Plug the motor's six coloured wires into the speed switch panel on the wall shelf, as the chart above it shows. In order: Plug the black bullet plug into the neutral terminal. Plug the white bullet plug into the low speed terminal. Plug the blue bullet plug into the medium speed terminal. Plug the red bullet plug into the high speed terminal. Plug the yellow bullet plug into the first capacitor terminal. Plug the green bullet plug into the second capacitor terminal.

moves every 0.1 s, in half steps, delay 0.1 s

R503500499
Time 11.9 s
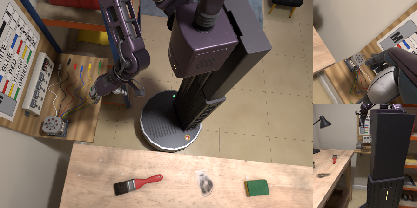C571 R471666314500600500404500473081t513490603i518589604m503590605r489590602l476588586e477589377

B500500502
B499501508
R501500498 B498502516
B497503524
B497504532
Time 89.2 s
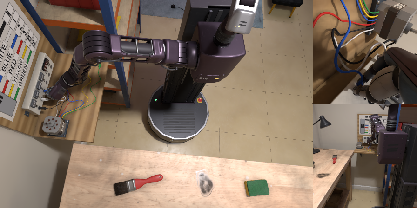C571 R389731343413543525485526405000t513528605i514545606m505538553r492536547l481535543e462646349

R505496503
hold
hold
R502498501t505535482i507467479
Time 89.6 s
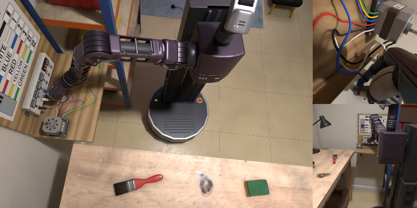C571 R390731343413543525485526405000t512529605i514545606m505538553r492536547l481535543e462645349

Rt504526488i505475487m500499502r500500501l500499501
Rt502509496i501495496m500498506r500499504l501499502
R506496501t501496499i499509499m500500507r500498507l501498504
R516490499t501494499i499510499m500500508l501498505
R530482497i499510499m500499503
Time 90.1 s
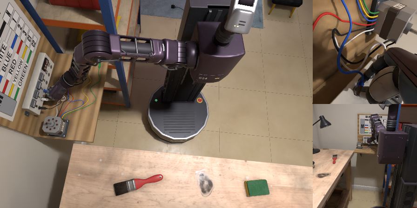C571 R390730343413543525485526405003t512527604i513549605m505537559r492534552l482534546e463644349

R547472500499508502500i499506500m500499502r500500502l500500503
R557468507497518501500t500499500i500501500m500500501e530464470
R551472518494536504500i500499501l500500501e530470459
R538482527493550506500e524486454
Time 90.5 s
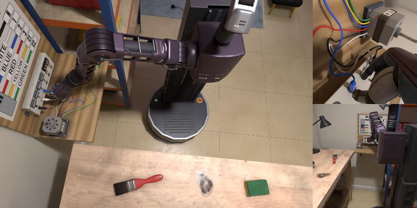C571 R398726344414542529480525405011t513523604i513557605m505536562r492534555l482533550e467639345

R526492534492560507500e518500453
R517498539492562507500e514510451
R512502539492562507500
R510504540492562507500
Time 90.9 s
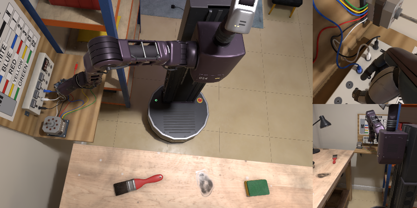C571 R404724352432541560441518421011t513523604i513556606m505537562r492534555l482533550e472638334

R508506544491564509500
R507508545491562509500e504532460
R505512546489562508500e495532478
R503516550490562506500e483532499
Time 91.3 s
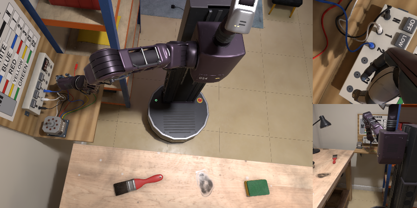C571 R406725361457542580415510448011t513523604i513556606m505537562r492534555l482533550e472642329

R502522556490564506500e473536514
R501528558492562507500
R502542565492556507500
R504554566493548506500
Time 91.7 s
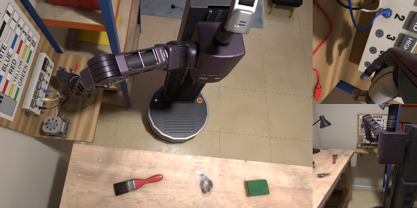C571 R407729372491547588401504488011t513523604i513556606m505537562r492534555l482533550e468649330

R506558558496530505500
R505548540
R506528520
R504510506500500500500
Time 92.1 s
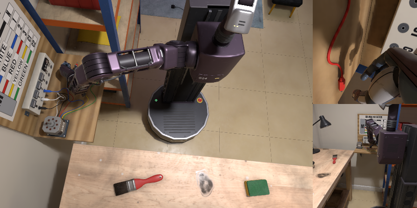C571 R408741383510549586401501511011t513523604i513556606m505537562r492534555l482533550e461659337

hold
hold
R504506500
R508514502500502500500
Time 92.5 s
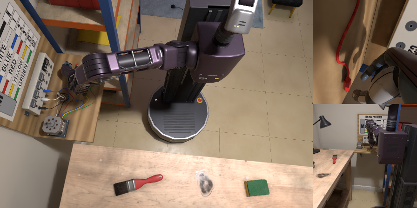C571 R408742384510549586401501511011t513523604i513556606m505537562r492534555l482533550e460660338

R508520502e489516519
R506520501e488514525
R503518499
R503514499
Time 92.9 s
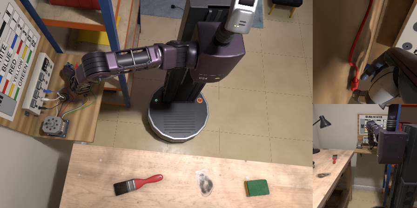C571 R409745384511549586401501512011t513523604i513556606m505537562r492534555l482533550e459662341

R503506499
hold
Rt500500501
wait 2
R501500498t500505500i500494500
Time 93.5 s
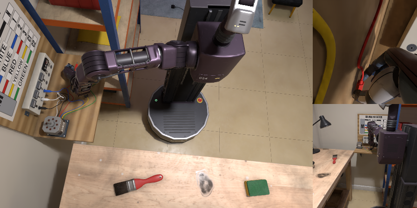C571 R409747384511549586401501512011t512523605i512556606m505537563r492534555l482533550e458663342

Rt501506500i501494500
Rt500506500i501493500
R503502499t500506500i501491499
Rt500506500i501491499
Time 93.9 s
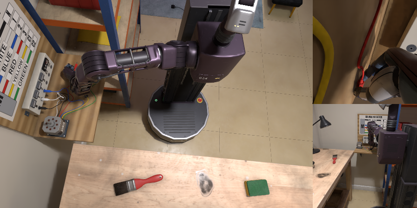C571 R409747384511549586401501512004t512528605i513553606m505537563r492534555l482533550e458663342

R503504499500500500500t500506500i501490499
Rt501505498i502491497m500500499
Rt501506497i502489496m500500497r500500498l500500498
hold
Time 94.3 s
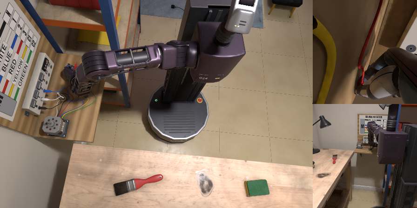C571 R409747384510549587401500512001t512530605i513551607m505537562r492534555l482533550e458664342

Rm500500497r500500497l501500498
Ri502490497m500500497l501500498
hold
Rm500500497r500500498
hold
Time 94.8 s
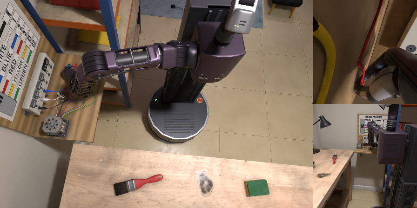C571 R409747384510549587401500512001t512531604i513551606m506537556r492534551l483533547e458664342

hold
R507502499t501509497i502486495r500501498l500501499
R512500499t502511497i503484495m500500498l500501498
R514500498r500500498
R514500498m500500498r500501498l500500498
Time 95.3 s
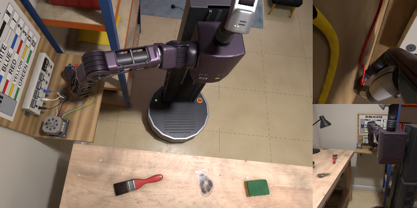C571 R410747383510549587401500512000t513531604i513550606m506537555r492535550l482534545e458663342

R512502499t500511496m500501498l500501498
hold
hold
Rr499501499
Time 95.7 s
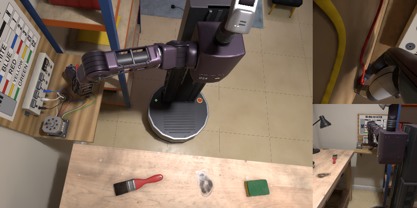C571 R411747383510549587401500511000t513531604i513550607m506538553r492535548l482535543e459663341

hold
R504496500t500509497i502486495
R504486500t500508497i502487495
R502470496500496500500
R500454491503488499500t500506498i501492497m500500501
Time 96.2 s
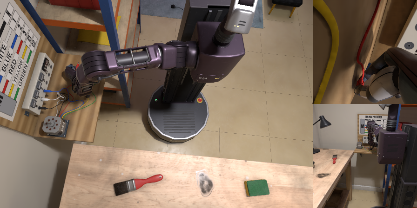C571 R411745383510549587401501511001t513529605i514548606m506538553r491536547l482535543e460660340

R500450480504476495500t500506499i500495499m500499502r500499501l500500501
R498458471508462493500m500499503r500499502l500499502
R497468463511452492500t501507498
R497474463511448492500i501494498m500500502r500499502l501499502
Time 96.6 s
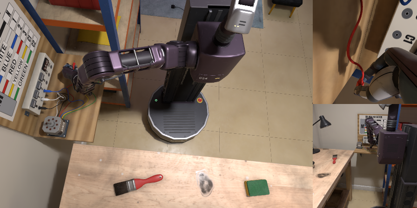C571 R410736378491545589401505487001t513529605i513549606m506537555r491535549l482534544e464652334

R497480463509448491500
R497482465509448491500e512478494
R497484465509448491500e509480500
R497484465509448491500t499507498i501493498e506480507
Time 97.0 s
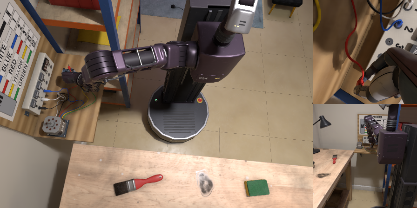C571 R408732371462541583412513453001t513530605i513549606m506537556r491534550l482533546e467647333

R499486464509448491500t499508498i501492498e504478515
R497486465511446492500i501491497m500500499r500501499e500482518
R496488467511446492500t500509497i502490497l500501499e500484520
R493490468509448491500m500500498r500501498e498486523
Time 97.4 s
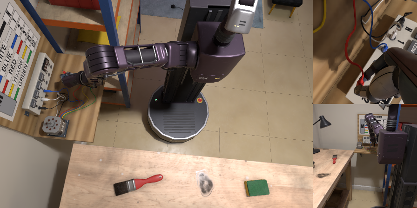C571 R406730364439539569432521429001t513530605i513549606m506537556r491535550l482533546e468644335

R493492468509448491500i501491497l500501499e497488525
R491494467509448491500t500508497i501491497e494492526
R488502470509448491500e490500526
R479510470509450491500
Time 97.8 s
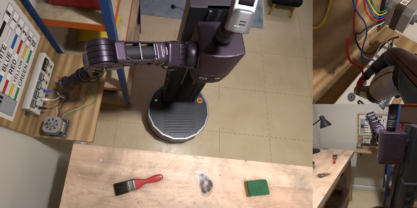C571 R404729357421540546463529412001t513530605i513549606m506537555r491536549l482535544e467641339

R473512478508462493500
R469508490504478497500
R477502498
R489500499500498500500t500506498i501494498
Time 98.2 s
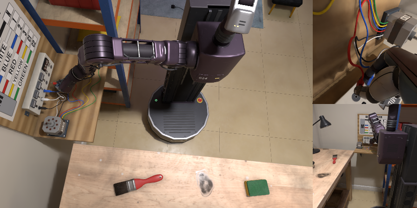C571 R398731353414541529485534407001t513529604i513548606m506537555r491536549l482535544e465643344

R498498499t500506499m500500501r500500501
Ri501495498m500500502l501499501
Rr500499502
Rt500507498
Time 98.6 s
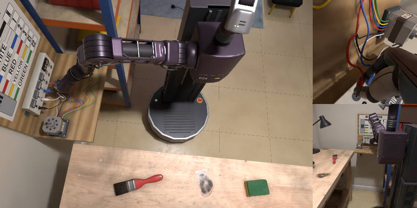C571 R397731353414542529485535407001t513529605i513549606m506537556r491535549l482534545e464644345

hold
hold
R495498502498496499500
R487496505499494497500
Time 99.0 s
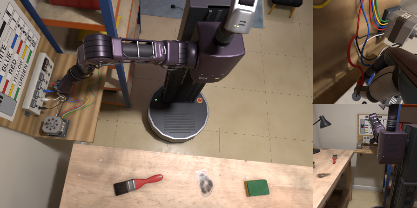C571 R396731353414542528486534407001t513530605i513549606m506537557r491535551l482534545e464644345

R486498507
R489498504501498498500
R493500501
R496498500
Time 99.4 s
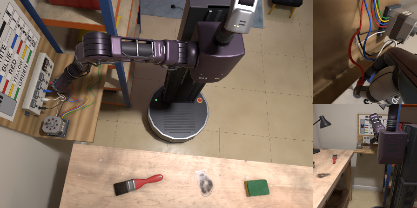C571 R393731354414543526489534407001t513530605i513549606m506537557r491535551l482534545e463644347

R498498499
hold
hold
hold
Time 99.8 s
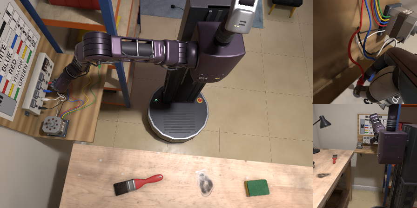C571 R393731354414543526489534407001t513530605i513549606m506537557r491535551l482534545e463644347

Rt500510496i501490497l500500501
Rt501516494i502485495r500500499l500501500
Rt501516494i503484494m500500498r500501498l500501499
R500500500
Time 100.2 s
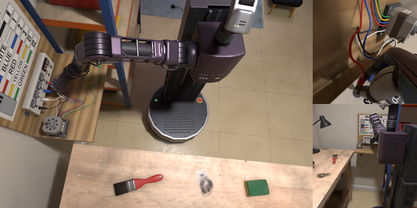C571 R393731354414543526489534407000t513531604i513549606m506537556r491535550l482534545e463644347

R495498502i503484494m500500498r500501498l500500498
R492498503m500500498r500501498l500501498
R490498502t501519492i502481492
R488498503t502522491i503478490
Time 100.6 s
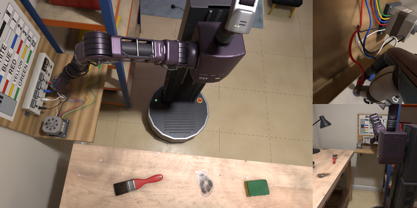C571 R392730354414543526489534407000t513531604i515548606m506537554r492536547l482535543e463645348

R485498504t503525489i503475488
R485498504t504527487i503473486
R481498502t504529484i505470483
R479500503t504530483i506469482e494512499
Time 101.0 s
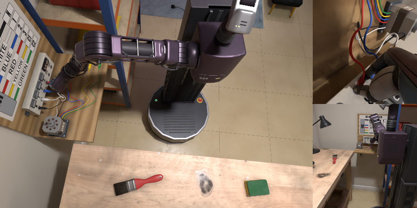C571 R391730354414544526489534407000t514532604i513548606m506537553r492536547l482535543e462645349

R479500503
R478500505t501529484
hold
hold
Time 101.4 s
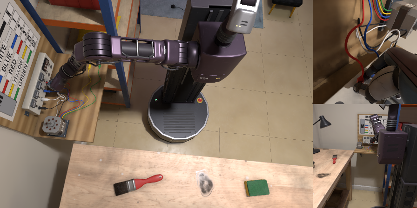C571 R389730354414544526489534407000t516532604i514548606m506537553r492536547l482535543e462646348

R492500503
R499500502
R504500502
R508500502
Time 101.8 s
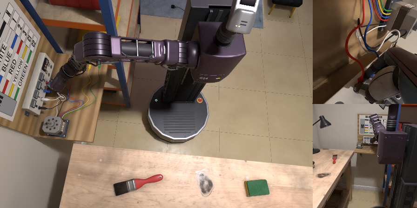C571 R390730354414543526489534407000t516532604i514548606m506537553r492536547l482535543e462646348

hold
hold
Rt502523489i505474487m500501499r500500499
Rt502524488i505473486
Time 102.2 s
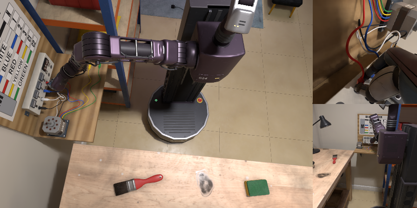C571 R390730354414543526489534407000t515532604i513549606m506538552r492536547l482535543e462645348

Rt503527487i506470484
Rt501514495i503484494
Rt500501500i500499500m500499501r500500501
Rt500498500i500502500
Rt500496499i499504499
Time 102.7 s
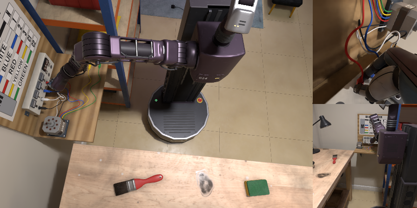C571 R390730354414543526489534407001t515530605i513551606m506538553r492536547l482535543e462645348

R509494500t499493500i499506499m500500502r500500501l500500501
R521488499t499493500i499506499m500499504r500498503l501498503
R538478498499504502500t498496501i499503500m500500503r500499502l501497504
R556468498498512504500m499499506r500499505l500499503e527464475
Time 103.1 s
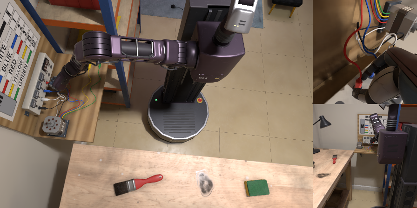C571 R392729354414543527488534407010t514524604i513556605m506537556r492535549l482534545e463644348

R565468504496526505500t499500500i500499500r500499504l500500502e532464464
R563476512492544507500m500500504r500500503l500500501e532474455
R554488521490556511500m500500502r500500502l500500501e524488454
R543496525490562511500i500499500m500500502r500500502l500500501e520500452
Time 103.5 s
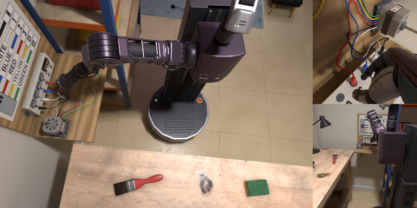C571 R405724357420541543467529410010t513524604i513556605m505536561r492534553l482533547e469637341

R537500529490562511500l500500501e516510452
R535502528489562510500l500500501e515512454
R535504530489562510500l501499502e513516458
R534508531489564510500m500501500
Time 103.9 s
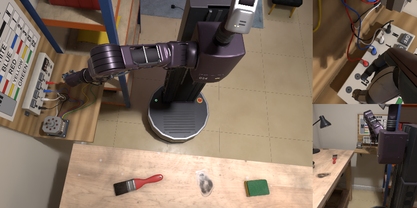C571 R412724363441540570431520431010t513524604i513556605m505536562r492534555l482533548e473638332

R530510534490564513500e503520475
R530514534490564511500e493518492
R530520539490564511500
R531524541489564510500
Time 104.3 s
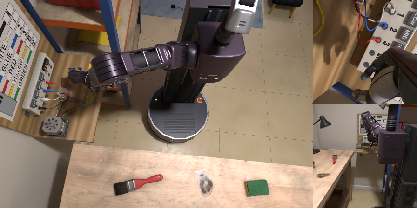C571 R420727371477543587405508471010t513524604i513556605m505537562r492534555l482532550e473642327

R530532545490560511500
R527546550490556511500
R523556551492542507500
R514556540496522503500e467552522
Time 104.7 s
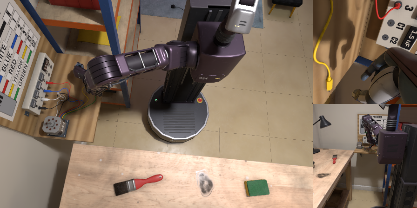C571 R426736381507549587400501508010t513524604i513556605m505537562r492534555l482532550e467650330

R509542524
R504520511
R504504502499500502500
R502498501
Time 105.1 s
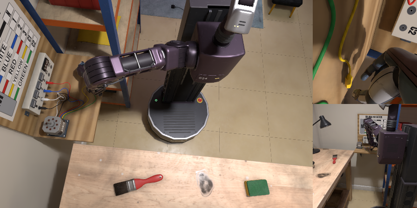C571 R427742384510549587401501511010t513524604i513556605m505537562r492534555l482532550e465655332

hold
hold
hold
R502508501
R499516502e486512520
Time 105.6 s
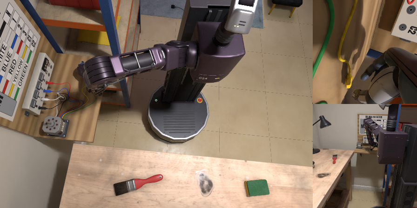C571 R427742384510549586401500511010t513524604i513556605m505537562r492534555l482532550e465655332

R499522502e483516527
R500520500e484516524
R502518501500498500500e488512521
R502512501e492512512
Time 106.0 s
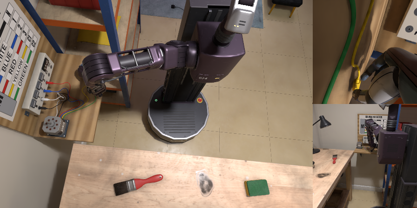C571 R427746385510549586401500511010t513524604i513556605m505537562r492534555l482532550e462658335

R503508499
R503502499
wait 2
R503500499t501504500i501494500
R502500496
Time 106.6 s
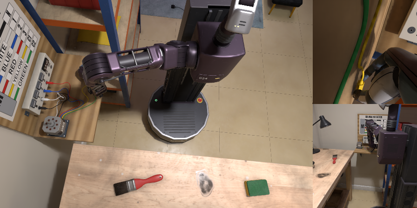C571 R427747385509549587401500510010t512524604i512556605m505537562r492534555l482532550e461659337

Rt501504500i501493500
Rt500504500i501492499
R503502499t500504500i501492499
R503504499t500504500i501492499
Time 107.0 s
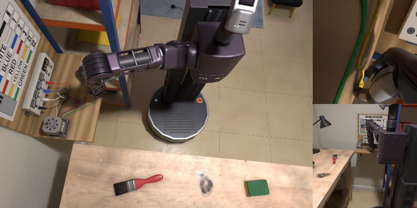C571 R426747384509549587401500510003t512528604i513551606m505537562r492534555l482532550e461659337

Rt501502499i501494498
R504504500t501506498i501491497m500500498r500500498l500501499
Rm500500497l500500498
Rt501507498i502489497r500500497
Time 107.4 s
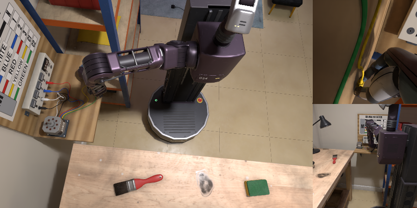C571 R426747384509549587401500510002t512529604i513550606m505537561r492534554l482533549e461659337

Rm500500497l500500498
Rr500500498l500500498
Rm500500497r500500498
hold
Rr500501498l500501499
R507504499t501510497i502486495m500500499
R510502498t501511497i503484495m500500498r500501498l501501498
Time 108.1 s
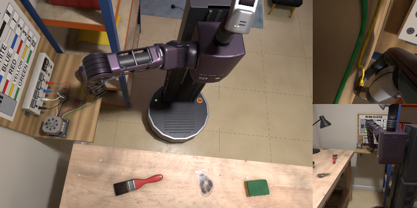C571 R426747384509549587401500510001t512529604i513550606m505537556r492534551l482533546e461659337

R513502500
R514502498i503484494m500500498r499501498l500501498
R513502500m500501498
hold
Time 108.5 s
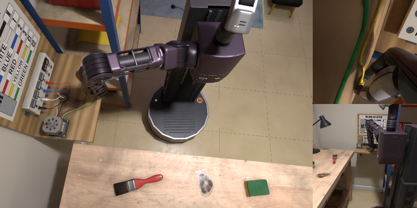C571 R428747384509549587401500510000t513530604i513549606m505537554r492535548l482534544e461659336

hold
hold
R504492500i502487495r500501499
R504478500499500497500t501509497i502488496
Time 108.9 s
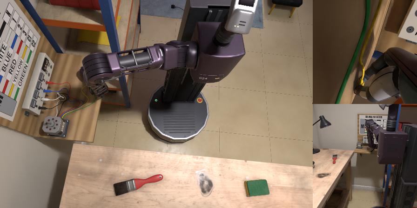C571 R428747384509549587401500510001t513530605i513549606m505538553r491536548l482535543e461659336

R501460494502492496500t500508498i501490497
R499450488504480495500t500505498i501494498m500499501r500499501
R494452480508466493500m500499502r500499502l500500501
R491462476511454490500t500506498m500499503l500499502
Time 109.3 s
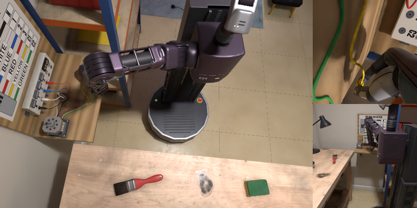C571 R428739382502548588400503501002t513528605i513548606m505538554r491536548l482535543e466651333

R490474473512448488500r500499502
R490478473512446488500e512486488
R489482473512448488500e511486492
R490482475512448488500e507488499
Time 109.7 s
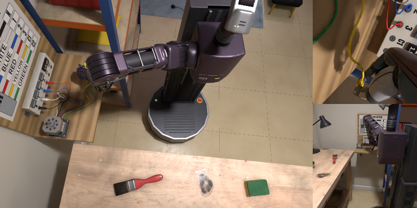C571 R425734377474541587406512467002t513528605i514548606m505537556r491535550l482534545e469647330

R490484475512446488500t500508498i501493498e503488504
R487486476510446487500t500509498i501492498e501488507
R484486477510446487500t500509497i501491497m500500499r500501499e499490511
R482488478512446488500l501501499e498492513
